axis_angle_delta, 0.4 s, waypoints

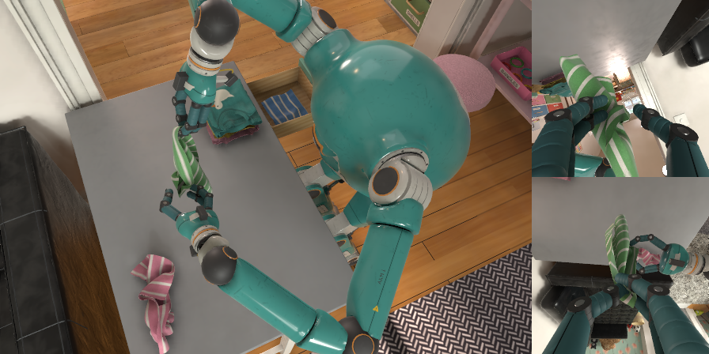R 498 5 1062, 42 10 -90, -24 97 0, 0, tips 0 3 142, 12 1 147, -12 5 148. L 541 56 892, 14 -93 -33, 92 0 40, 34, tips 0 26 146, 12 -25 147, -12 -25 146. Base. Camera 522 530 1740, -18 -46 -87, -94 34 2

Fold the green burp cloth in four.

right position: 0.1 -0.1 0.0; rotation: -0.22 0.15 0.96 0.2; thumb: 0.0 1.8 -1.2; index: 0.0 -2.1 -1.1; middle: 0.0 -2.2 -1.2
left position: 0.1 0.0 -0.1; rotation: -0.50 0.78 0.37 0.3; gripper: 3.4; thumb: 0.0 0.0 0.0; index: 0.0 0.0 0.0; middle: 0.0 -0.1 0.0
base: 0.0 0.0 0.0
